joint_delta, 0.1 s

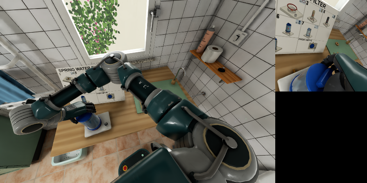R joints 88 -5 -100 92 76 -115 161, 439 110 182, 0 1 -100, 41 -91 -1, 81, tips 14 0 124, 21 96 125, 4 96 125, -13 90 122, -28 92 108. Torso joints 806. Base. Head -31 53. Camera 118 -39 659, 51 -31 -80, -51 -86 0

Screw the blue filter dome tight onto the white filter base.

R515487492463560501552502t500498500i500501500m500502500r500502500l500502499 T496 B500500500
